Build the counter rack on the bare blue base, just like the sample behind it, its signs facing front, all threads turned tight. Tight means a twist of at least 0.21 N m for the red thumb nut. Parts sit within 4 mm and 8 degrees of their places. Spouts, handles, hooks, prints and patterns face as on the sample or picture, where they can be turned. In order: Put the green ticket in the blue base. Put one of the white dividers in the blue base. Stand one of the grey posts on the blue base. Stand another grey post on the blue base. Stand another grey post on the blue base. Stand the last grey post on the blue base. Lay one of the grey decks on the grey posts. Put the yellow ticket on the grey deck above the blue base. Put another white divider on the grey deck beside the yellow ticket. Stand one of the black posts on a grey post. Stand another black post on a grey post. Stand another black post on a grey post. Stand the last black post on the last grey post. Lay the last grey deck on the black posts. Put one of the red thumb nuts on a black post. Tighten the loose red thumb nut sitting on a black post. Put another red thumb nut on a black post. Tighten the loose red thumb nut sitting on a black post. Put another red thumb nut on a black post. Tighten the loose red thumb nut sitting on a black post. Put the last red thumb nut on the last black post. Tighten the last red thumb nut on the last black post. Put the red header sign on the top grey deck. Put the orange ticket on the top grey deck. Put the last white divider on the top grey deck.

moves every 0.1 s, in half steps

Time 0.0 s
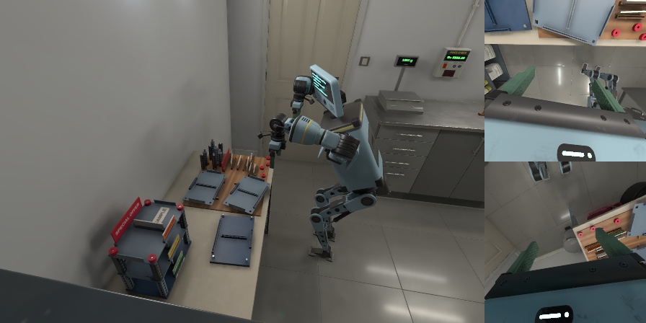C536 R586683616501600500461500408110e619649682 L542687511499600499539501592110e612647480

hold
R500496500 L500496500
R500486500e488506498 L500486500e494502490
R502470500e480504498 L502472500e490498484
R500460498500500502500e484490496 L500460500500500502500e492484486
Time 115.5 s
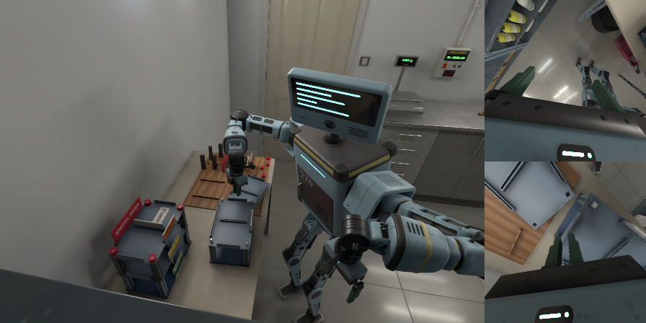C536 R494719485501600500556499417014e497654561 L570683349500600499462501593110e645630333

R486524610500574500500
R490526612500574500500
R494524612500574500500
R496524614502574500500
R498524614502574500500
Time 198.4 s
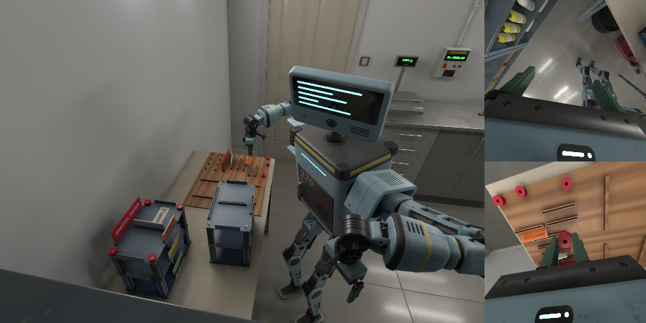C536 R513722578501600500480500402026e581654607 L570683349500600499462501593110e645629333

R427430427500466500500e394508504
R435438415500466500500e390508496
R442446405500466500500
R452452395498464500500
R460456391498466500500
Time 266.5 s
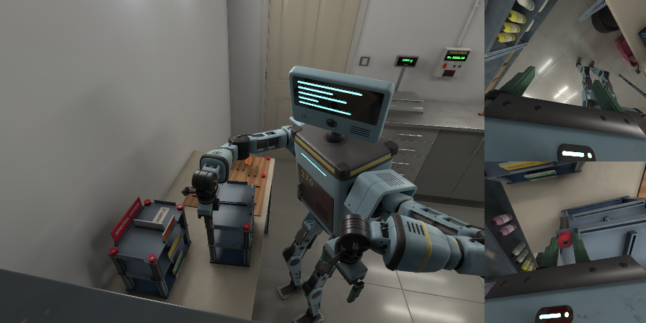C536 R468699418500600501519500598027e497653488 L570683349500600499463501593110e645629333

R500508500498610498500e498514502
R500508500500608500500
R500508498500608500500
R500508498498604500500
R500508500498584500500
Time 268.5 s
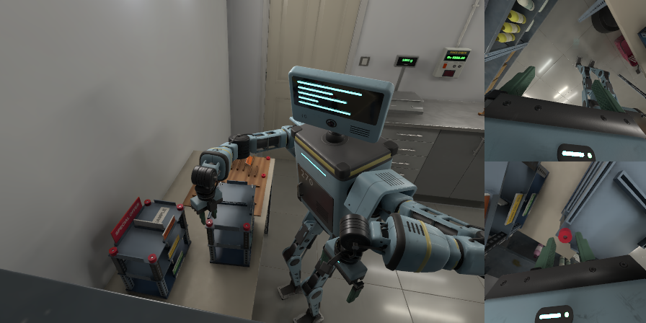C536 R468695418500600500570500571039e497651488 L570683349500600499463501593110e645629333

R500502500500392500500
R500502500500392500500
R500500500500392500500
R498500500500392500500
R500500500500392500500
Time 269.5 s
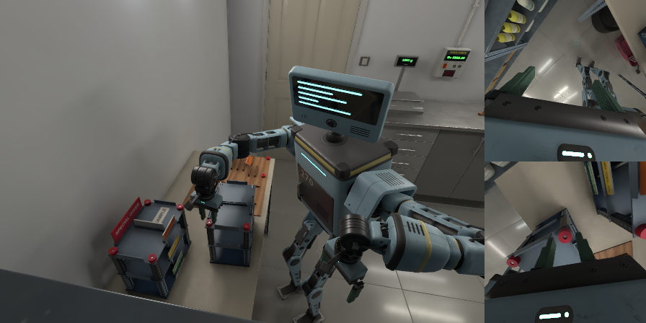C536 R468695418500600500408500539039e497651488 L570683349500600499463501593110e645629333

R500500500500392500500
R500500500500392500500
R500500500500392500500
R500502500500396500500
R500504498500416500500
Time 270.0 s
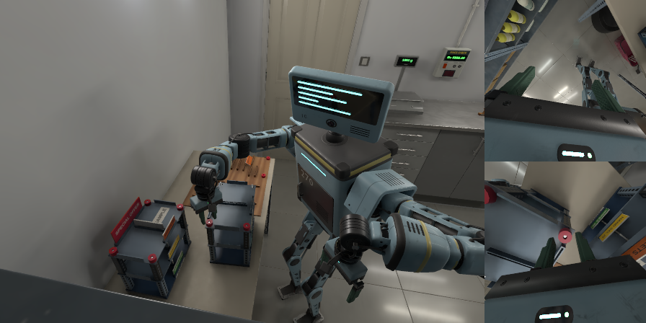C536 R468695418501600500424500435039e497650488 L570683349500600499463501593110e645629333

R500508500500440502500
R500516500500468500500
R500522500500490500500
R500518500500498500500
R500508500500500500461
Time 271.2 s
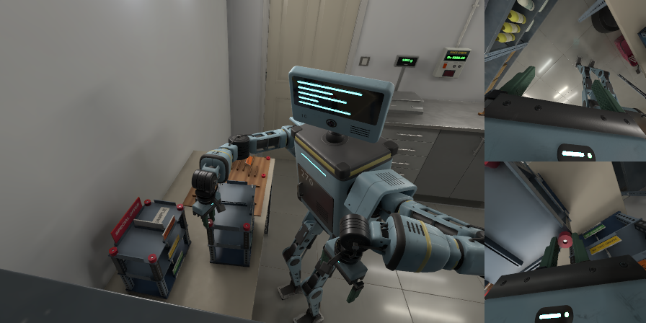C536 R468699418500600500446500416026e497653489 L570683349500600499463501593110e645629333

R500508500500522500500
R500508500500546500500
R500508500500576500500
R500508500500598500500
R500508500500606498500
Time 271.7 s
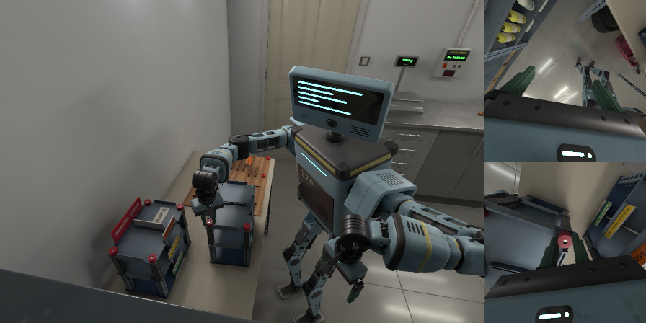C536 R468699418500600500407500464026e497653489 L570683349500600499463501593110e645629333

R500508500500608498500
R500508500500608500500
R500508500500608500500
R500508500500610498500
R500508500500610498500
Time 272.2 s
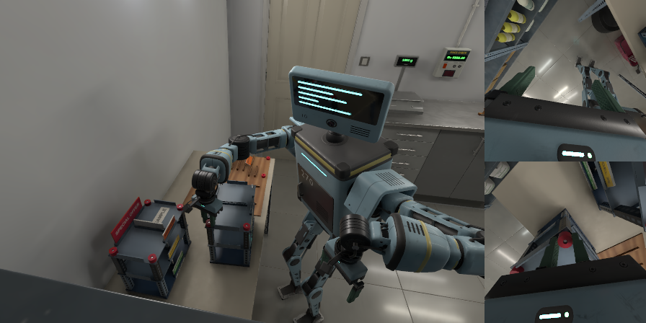C536 R468699418500600500420500561026e497653489 L570683349500600499463501593110e645629333

R500508500500608500500
R500508500500608500500
R500508500498608498500
R500508500498608498500e498514502
R500508500500610500500e498514500
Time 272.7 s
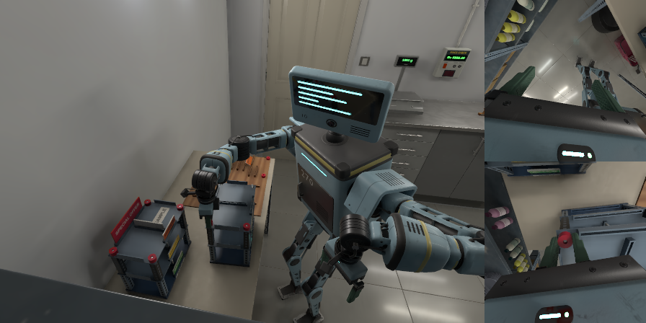C536 R468699418500600500509500600026e497654489 L570683349500600499463501593110e645629333

R500508498500610500500
R500508500500608500500
R500508500498608500500
R500508500498610500500
R498508500498606500500
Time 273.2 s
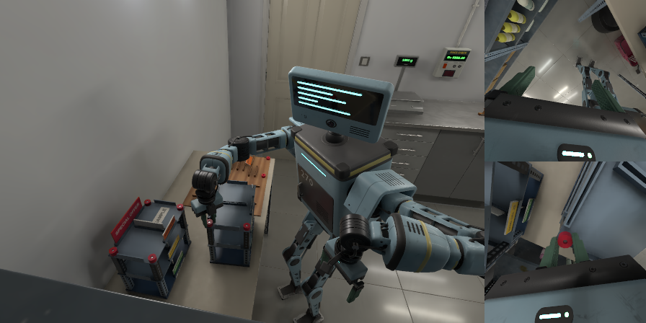C536 R468699418500600500585500553026e496655488 L570683349500600499463501593110e645630333

R498508498500584500500
R498508498500558500500
R500508500500536500500
R500508500498520500510
R498508500500508500507
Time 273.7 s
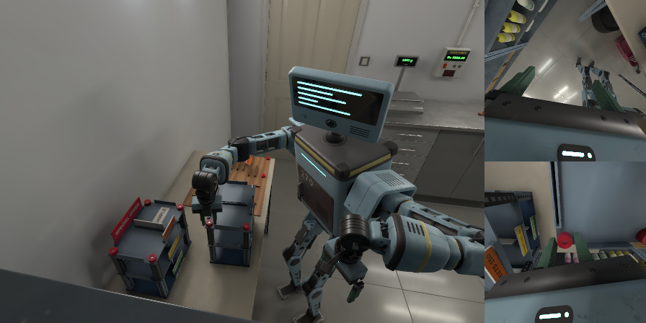C536 R468700418500600500600500507033e496655488 L570683349500600499463501593110e645630333

R498504500500502500500
hold
R500496500
R500482500
R500468500500496500500
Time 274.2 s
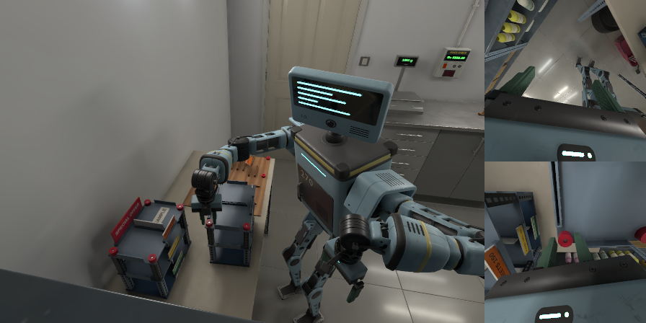C536 R468699418500600500600500506033e497654488 L570683349500600499462501593110e645630333

R500474500500478500500
R502490500500454500500
R500498500500426500500
R498500500500404500506
R500500500500394500500
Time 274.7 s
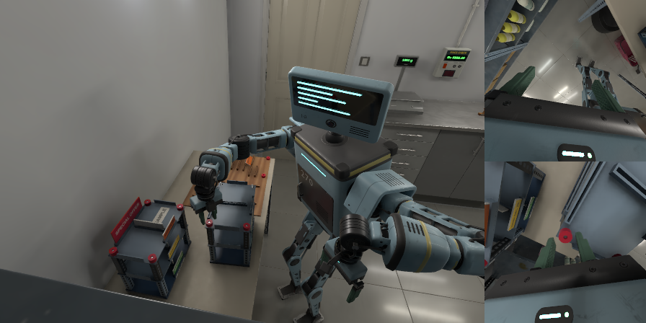C536 R468695417501600500577500564039e497652488 L570683349500600499462501593110e645630333

R502500500500392500500
R500500500500392500500
R500502500500392500500
R500502500500392502500
R500500500500392502500
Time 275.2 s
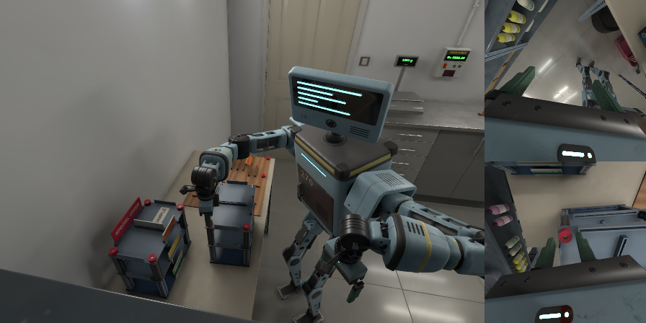C536 R468695417500600500495500600039e497652488 L570683349500600499462501593110e645630333

R500500500500392500500
R500500500500392500500
R500502500500392500500
R500500500500392500500
R500500500500394500500
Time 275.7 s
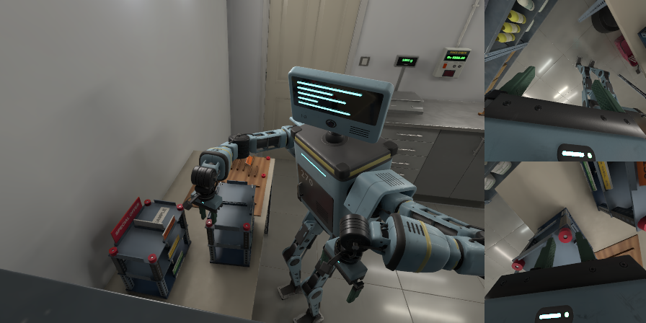C536 R468695418501600500408500539039e497651488 L570683349500600499462501593110e645630333

R500500500500392500500
R500502500500392500500
R500500500500392500500
R500500500500392500500
R500500500500396500500
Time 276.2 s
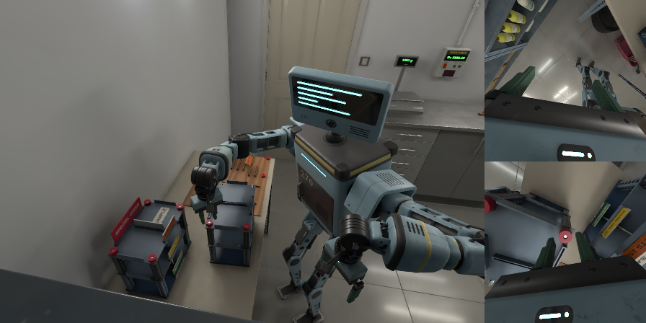C536 R468695418501600500418501442039e497651488 L570683349500600499463501593110e645630333

R500504500500416500500
R500508500500440500500
R500518500500466500500
R500524500
R500518500
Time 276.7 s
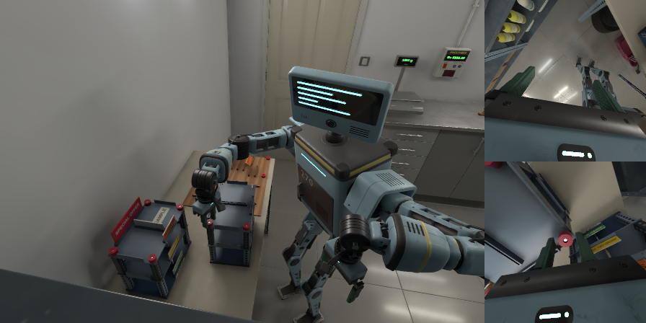C536 R468699418501600500446501416039e496652489 L570683349500600499462501593110e645630333

R498508500500502500461
hold
hold
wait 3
R502504500
R502506500500504500500
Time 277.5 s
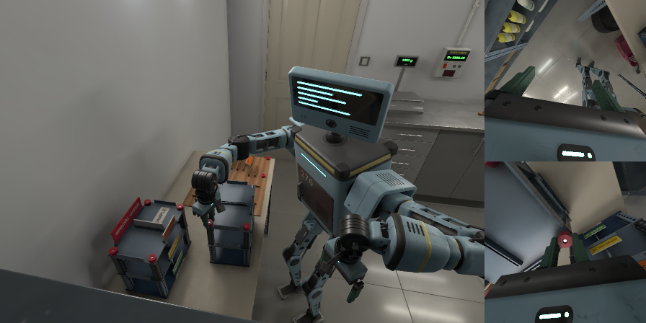C536 R468699418500600500446500416026e496653489 L570683349500600499463501593110e645630333

R500508500500522500500
R500508500500546500500
R500508500500574500500
R500508500500596500500
R500508500500606500500
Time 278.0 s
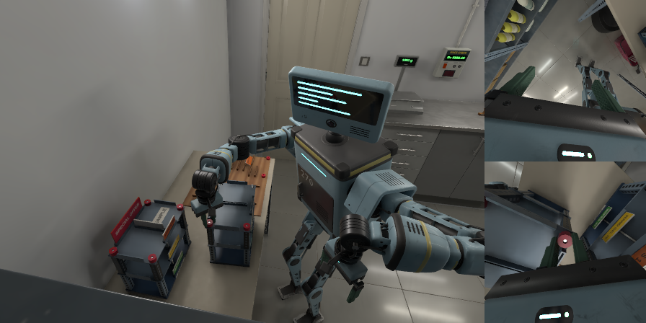C536 R468699418500600500411500455026e496653489 L570683349500600499463501593110e645630333

R500508500500608500500
R500508498500610500500
R500508498500610500500
R500508500500608500500
R498508500498608500500
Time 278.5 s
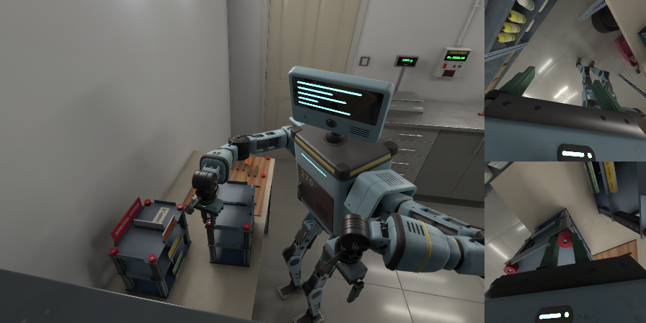C536 R468699418500600500414500552026e496653488 L570683349500600499463501593110e645630333

R498508500498610500500
R500508500500610498500
R500508498500608498500
R500508500500608500500e500514498
R498508500500608500500
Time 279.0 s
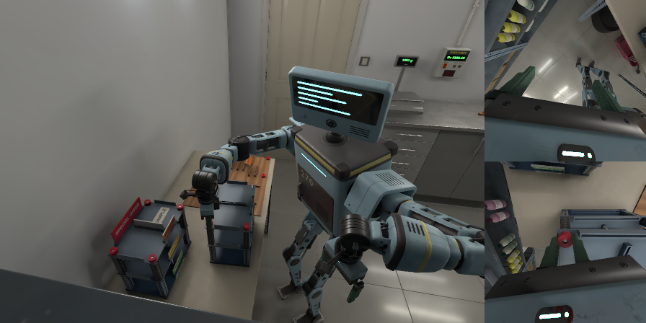C536 R468699418500600500489500599026e496654488 L570683349500600499463501593110e645630333

R498508500500610500500
R498508500500610500500
R498508500498608500500
R500508500500608500500
R498508500500606500500
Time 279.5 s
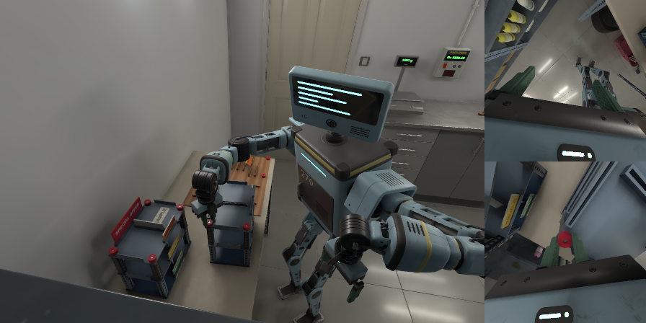C536 R468699417500600500584500554026e497655488 L570683349500600499462501593110e645630333

R500508500500584500500
R500508502500560500500
R500508502500536500500
R498508500500518498510
R498508500500508498507
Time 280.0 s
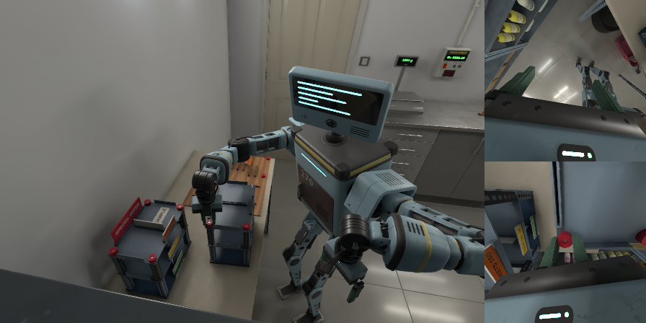C536 R468700417500600500600500508026e497656488 L570683349500600499462501593110e645630333

hold
hold
R502496500
R502482500
R500468500500496500500
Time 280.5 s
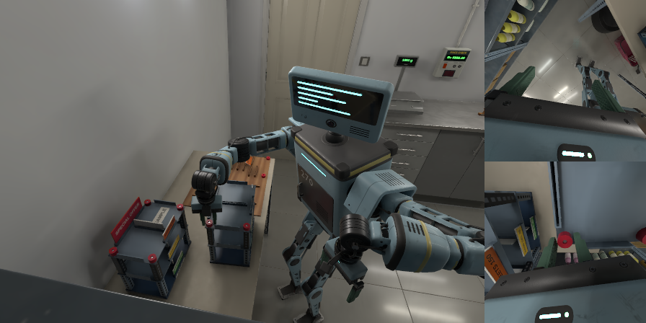C536 R468699417501600500600499506033e497655488 L570683349500600499463501593110e645630333

R500472500500478500500
R500486502500454500500
R500498500500426500500
R498500500500404502506
R500500500500394502500
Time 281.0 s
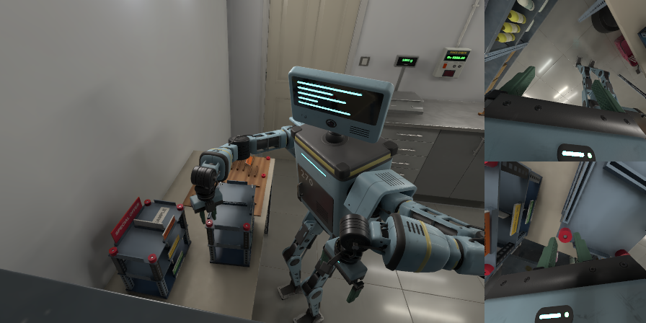C536 R468695417500600500583500556038e497653488 L570683349500600499463501593110e645630333

R500500500500392500500
R500502500500392500500
R500500500500392500500
R500500500500392500500
R500500500500392500500
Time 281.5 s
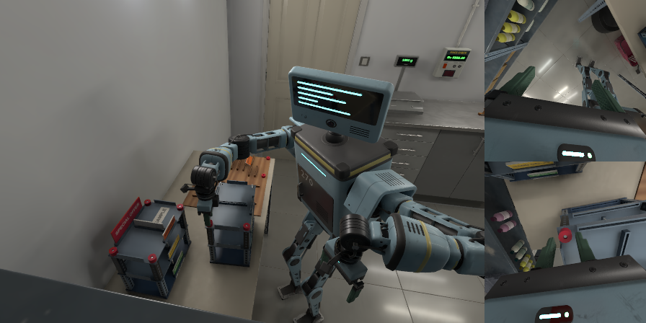C536 R468695418501600500495500600039e497652488 L570683349500600499463501593110e645630333

R500502500500392502500
R500500500500392502500
R500500500500392500500
R500500500500392500500
R500502500500392500500
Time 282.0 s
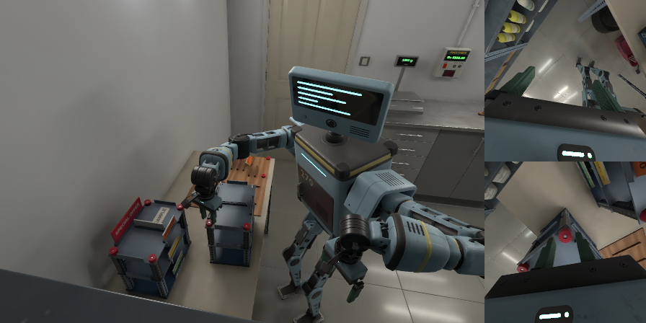C536 R468695418500600500412500548039e497651488 L570683349500600499463501593110e645630333

R500500500500392500500
R500500500500394500500
R500500500500392500500
R500500500500392500500
R500502498500396500500
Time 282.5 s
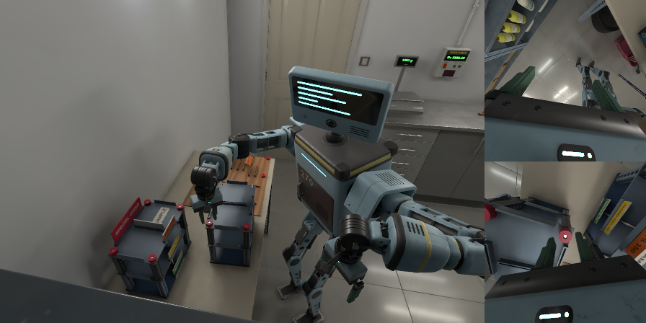C536 R468695418501600500413501450039e497651488 L570683349500600499463501593110e645630333

R500504500500416500500
R500508500500440500500
R500518500500466500500
R500526500
R500520500
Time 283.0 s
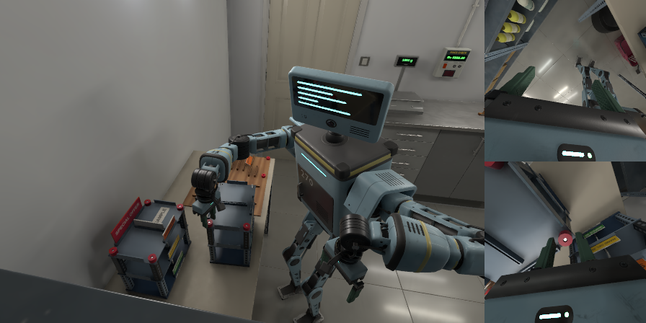C536 R468699418501600500446501416039e497653488 L570683349500600499463501593110e645630333

R500508500500502502461
hold
R500500500500500500500
hold
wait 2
R500504500
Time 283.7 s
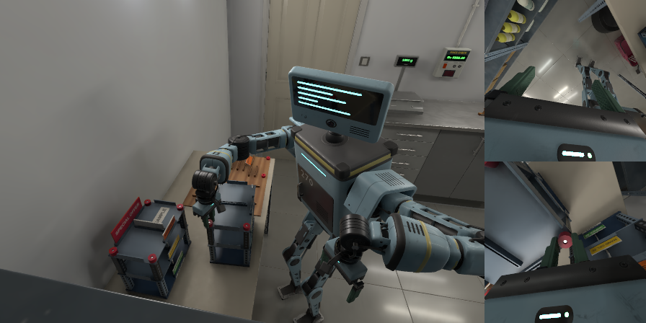C536 R468700417500600500446500416025e496653489 L570683349500600499463501593110e645630333

R500506500500504500500
R500508500500520500500
R500508500500542498500
R500508500500570498500
R500508500500590500500
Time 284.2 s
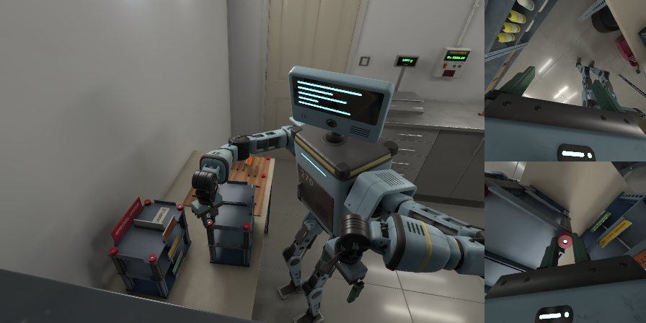C536 R468700417500600500418500443025e497653488 L570683349500600499463501593110e645630333

R500508500500598500500
R500508500500598498500
R500508500500600500500
R500508500500600500500
R500508500498600498500
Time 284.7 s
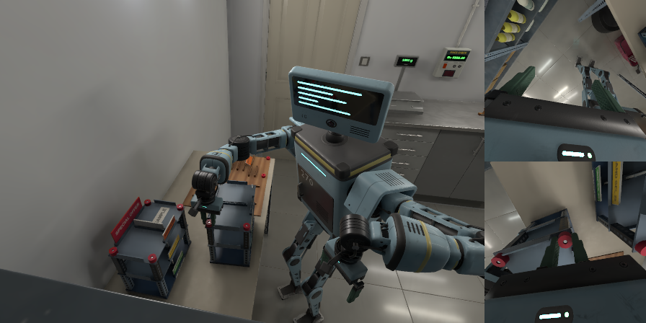C536 R468700417500600500405500532025e497653488 L570683349500600499463501593110e645630333

R500508500498600500500
R500508500500600500500
R500508500500596498500e500514500
R500508500500572500500
R500508500500548500500
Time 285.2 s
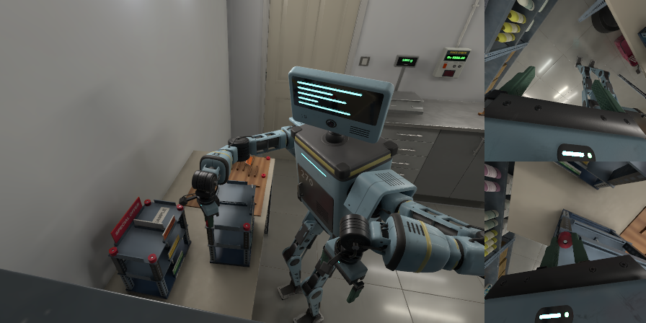C536 R468700417500600500456500590025e497655488 L570683349500600499462501593110e645630333

R500508500500536500500
R500508500500534500500
R500508500500534500500
R500508500500536500500
R500508500500544500500
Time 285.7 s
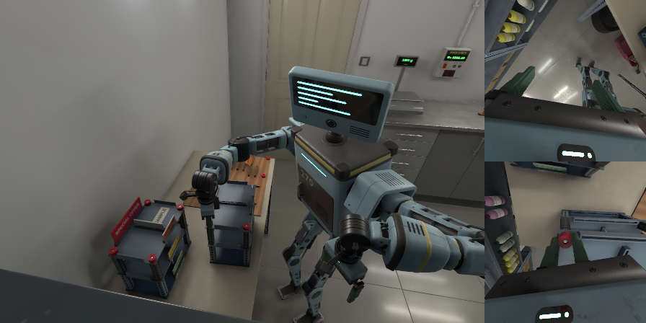C536 R468700418500600500488500599025e497655488 L570683349500600499463501593110e645630333

R500508500500552500500
R500508500500550500500
R500508500498542500500
R500508500498538500500
R500508500500538498500
